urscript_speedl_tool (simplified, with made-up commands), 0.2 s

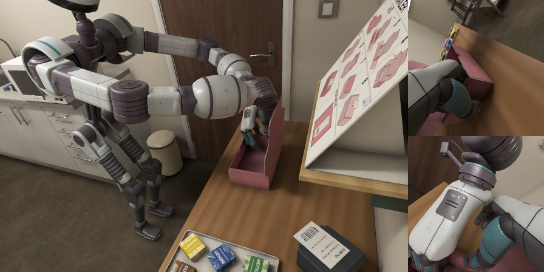R 185 646 913, 9 99 -5, 41 1 91, 76, tips 21 10 153, 30 106 155, 6 106 155. L 133 708 898, 41 90 -17, 52 -7 85, 13, tips 22 -51 152, 29 -85 153, 5 -82 153. Base. Camera 1576, -9 58 81, 99 16 0

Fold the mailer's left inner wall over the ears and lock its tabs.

right: speedl(in_tool([0.000, 0.000, 0.000, 0.00, 0.00, 0.00]), a=5)
right: rq_move(97)
right: set_thumb([0.000, 0.000, 0.000])
right: set_index([0.000, 0.000, 0.000])
right: set_middle([0.000, 0.000, 0.000])
left: speedl(in_tool([0.000, 0.000, 0.000, 0.00, 0.00, 0.00]), a=5)
left: rq_move(222)
left: set_thumb([0.000, 0.000, 0.000])
left: set_index([0.000, 0.000, 0.000])
left: set_middle([0.000, 0.005, 0.000])
set_base([0.000, 0.000, 0.00])
